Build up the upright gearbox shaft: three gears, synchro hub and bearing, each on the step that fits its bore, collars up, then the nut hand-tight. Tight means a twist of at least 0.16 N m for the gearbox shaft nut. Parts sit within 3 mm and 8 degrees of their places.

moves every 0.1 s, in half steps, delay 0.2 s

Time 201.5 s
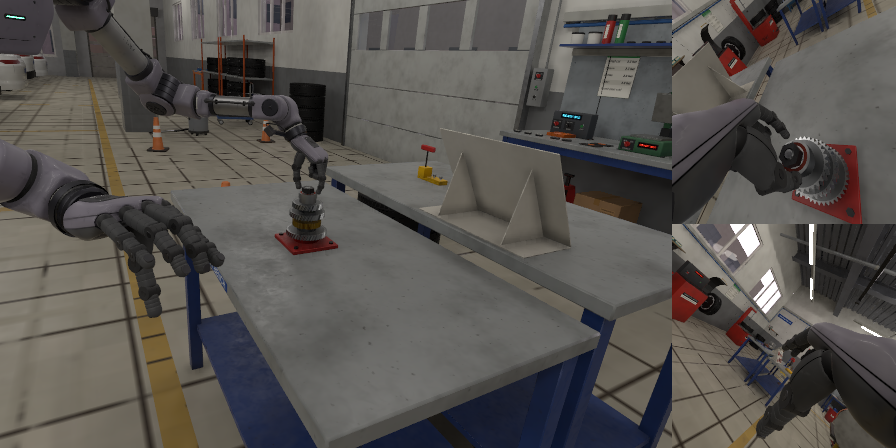C520 R469558350559570460563429468096t515488623i526605624m505606625r484606622l460602603e343555377 L492581539499600500405499532033t515486624i523421625m505456571r489460564l473462558e390527548

L497500503502402499500
L498500501502400499500
L496502499502400501500
L496500499502400501500
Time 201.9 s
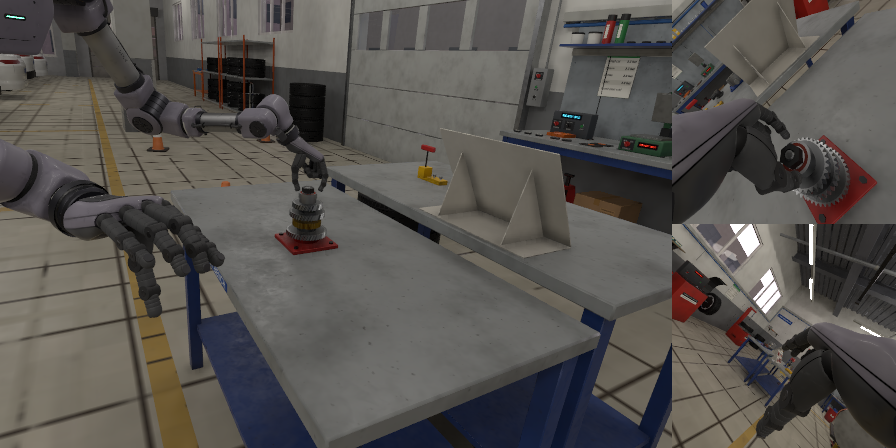C520 R469558350559570460563429468096t515488623i526605624m505606625r484606622l460602603e343555377 L492580539500600499408500462031t515485624i523422625m505456574r489460566l473462560e387539535

L496500499502400501500
L496500499501400502500
L497500497501406502500
L499498496503440503500
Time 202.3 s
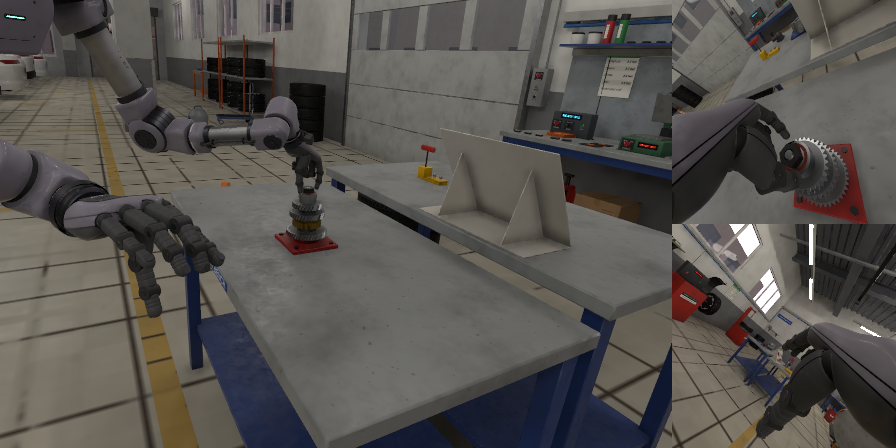C520 R469558350559570460563429468096t515488623i526605624m505606625r484606622l460602603e343555377 L491580539501600499456500410031t515485624i523422625m505456574r489460566l473462560e398545517

L499500498
L496502501501496502500
hold
Lt500499500i500501500
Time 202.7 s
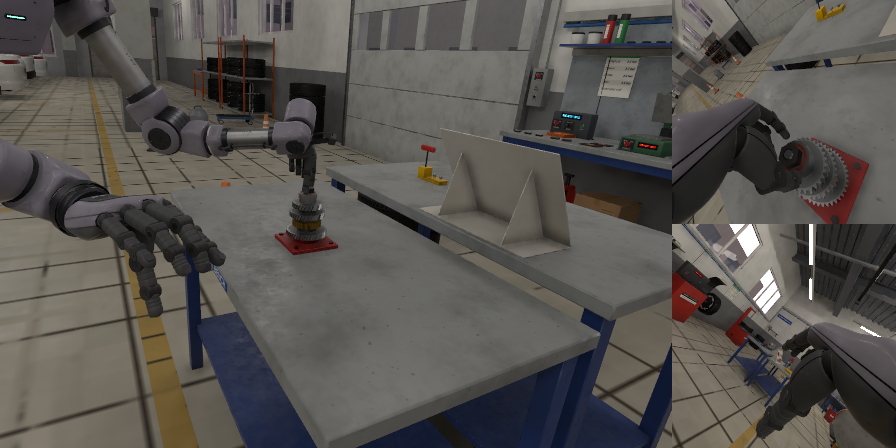C520 R469558350559570460563429468096t515488623i526605624m505606625r484606622l460602603e343555377 L491580539501600500498500400031t515485624i523422625m505456574r489460566l473462560e409543508

Lt500495500i499505500
hold
hold
L502500501500502500500t500496500i499504500
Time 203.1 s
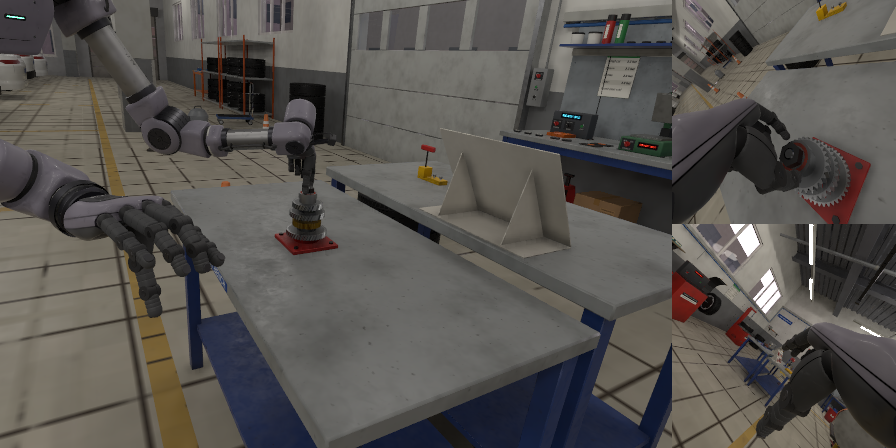C520 R469558350559570460563429468096t515488623i526605624m505606625r484606622l460602603e343555377 L491580539500600500498500400028t515483624i523425625m505456574r489460566l473462560e409543508

Li499504500
Lt500497500i500504500
Lt500496500i500504500
L500500500500502500500t500496500i500504500
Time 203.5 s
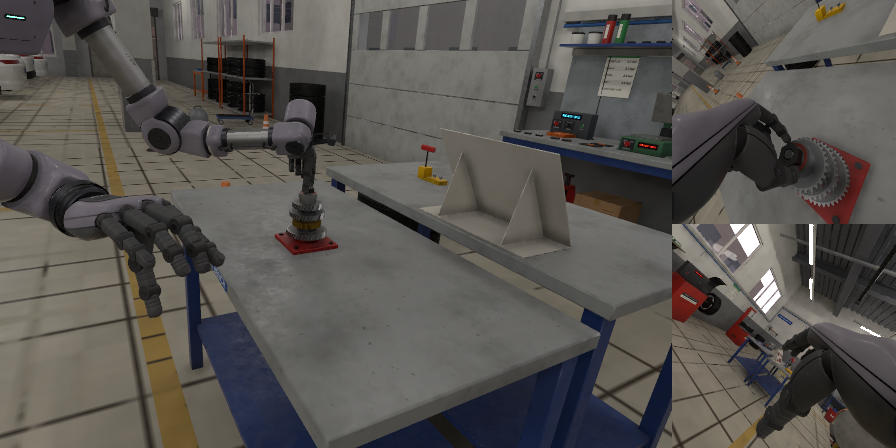C520 R469558350559570460563429468096t515488623i526605624m505606625r484606622l460602603e343555377 L491580539500600500498500400021t515479624i523430625m505456574r489460566l473462560e409543508

Lt500496500i500504500
L500500500500504500500t500501500i499504500
L499500502500526500500t500502500i499504500
L501500502500552500500t501493499i500505499
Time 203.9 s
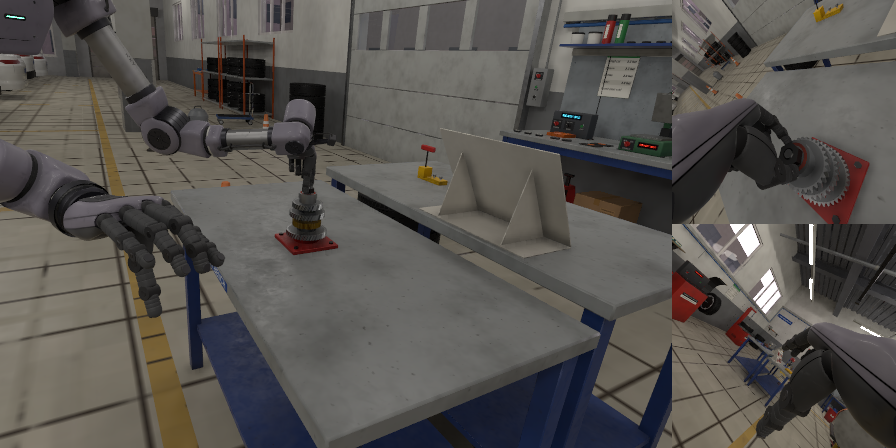C520 R469558350559570460563429468096t515488623i526605624m505606625r484606622l460602603e343555377 L491580539500600500497500400017t515476624i522434625m505456574r489460566l473462560e408543508

L501500502500578500500t502479495i499517494m500500498r500499498l500500498
L504500501500594500500t503467489i498527487m500500497r500500497
L503500503500602500500t504466487i498530485m500500497l500500497
L503498503500598500500t505466487i498531485m500500497r500500497
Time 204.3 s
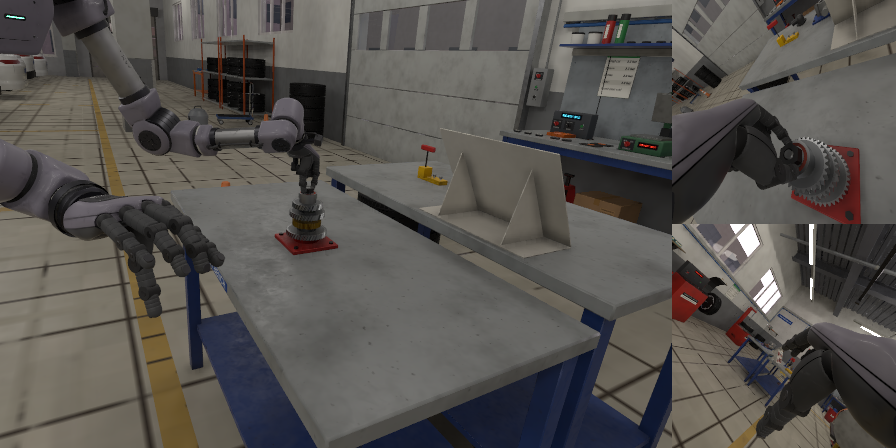C520 R469558350559570460563429468096t515488623i526605624m505606625r484606622l460602603e343555377 L491581539500600500456500410015t514476624i522436625m505456573r489460565l473462559e401545514

L503498503500588500500m500500497r500500497l500500498
L503498503498574499500m500500497l500500498
L501498502498566499500m500500497r500500497l500500498
L503498503499566498500
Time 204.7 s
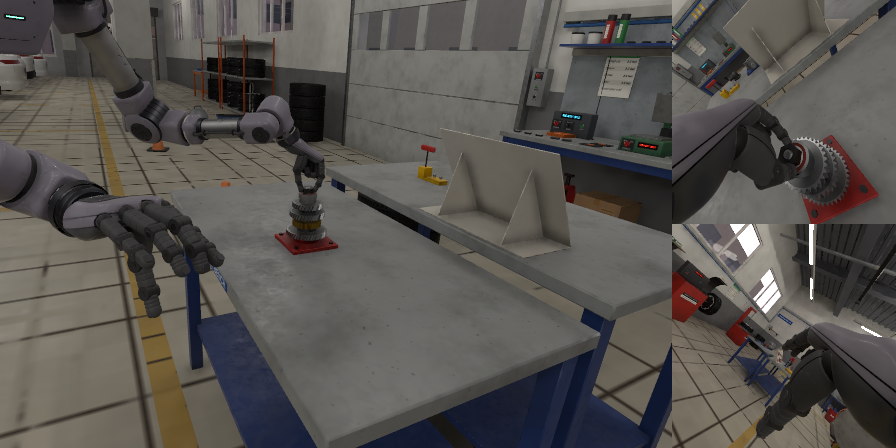C520 R469558350559570460563429468096t515488623i526605624m505606625r484606622l460602603e343555377 L492581539499600501410500456013t512474624i522437625m505456569r489460561l473462556e389541530

L503498503500566500500t508466487m500500497r500499497l500499498
L503498503500564500500
L504498501498564499500m500500497r500499498l500499498
L504498501498566499500
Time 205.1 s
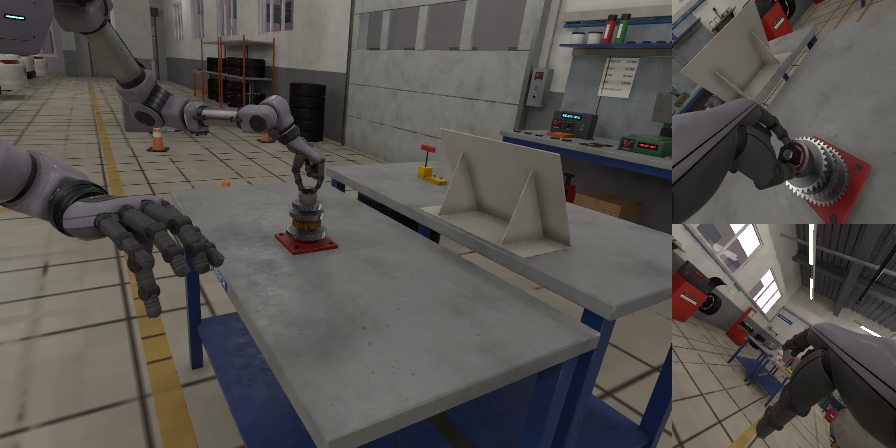C520 R469558350559570460563429468096t515488623i526605624m505606625r484606622l460602603e343555377 L492581539500600501400500501013t512474624i522437625m505456566r488459558l473462554e386533543

L504498501500564500500
L504498501500564500500t509466487m500499499r500499499l500499499
L504498501498564499500
L504498499498566499500
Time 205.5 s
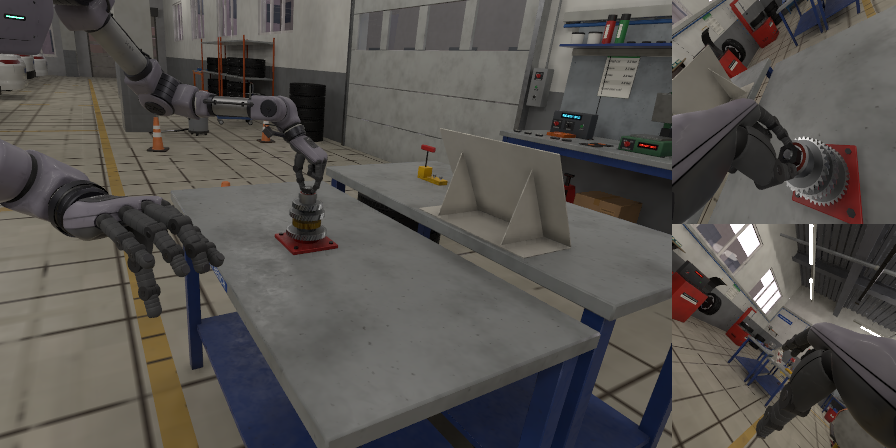C520 R469558350559570460563429468096t515488623i526605624m505606625r484606622l460602603e343555377 L492581538500600501409500541013t512474624i522437625m505456564r488459557l473461552e390526549

L503498497499566502500
L501498496499566502500
L501500496499568502500t502465487r500499500l500499499
L499500496499564502500
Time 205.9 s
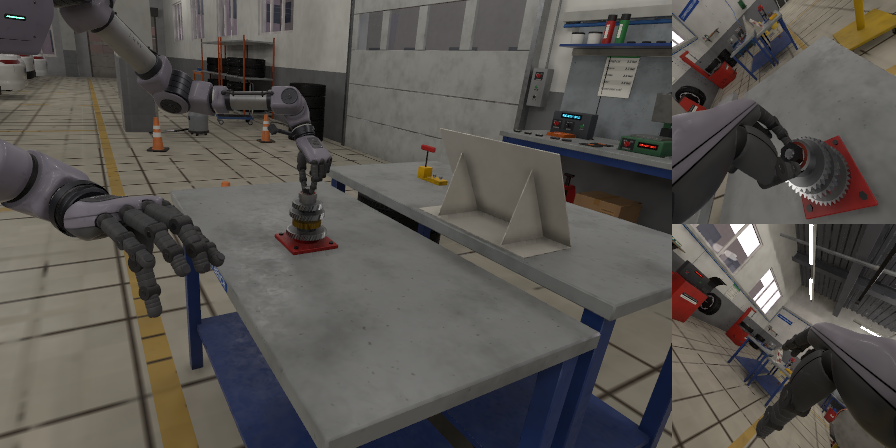C520 R469558350559570460563429468096t515488623i526605624m505606625r484606622l460602603e343555377 L493581538500600501441499581015t518475625i522436625m505455563r488458556l472460551e400524547

L499500496499540502500t499465487
hold
L498500499500496500500t495464486
hold
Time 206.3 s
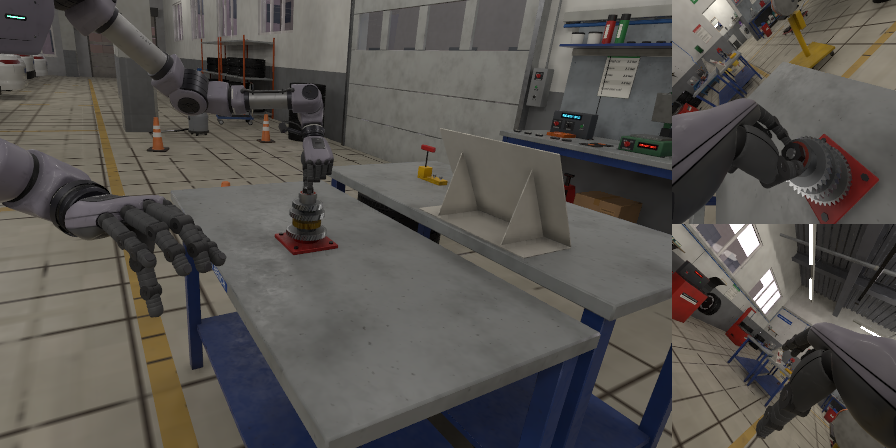C520 R470558350559570460563429468096t515488623i526605624m505606625r484606622l460602603e343555377 L493581538500600501472500596015t522476625i522436625m505455563r488457556l472459551e413523540

L498500499500500500500
Lt495465486i498530485
hold
Lt497475492i498522491
Lt498492498i499507498
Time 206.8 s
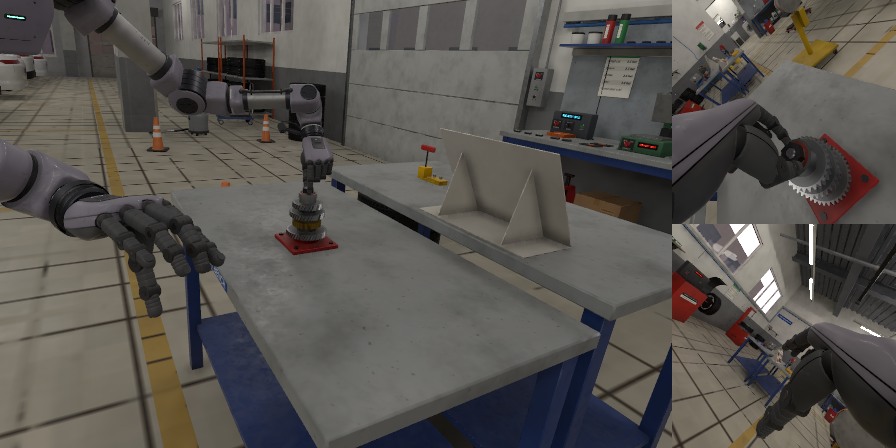C520 R469558350559570460563429468096t515488623i526605624m505606625r484606622l460602603e343555377 L493581538501600501469499595015t521476625i522436625m505455563r488457556l472459551e412523540

L498498499t500501500i500499500
L498496499
Lt500501500
L500496500i500500499
L500494500t500503500i500498500
L500486500t498505500i501493500m500501504r500501503l500501503
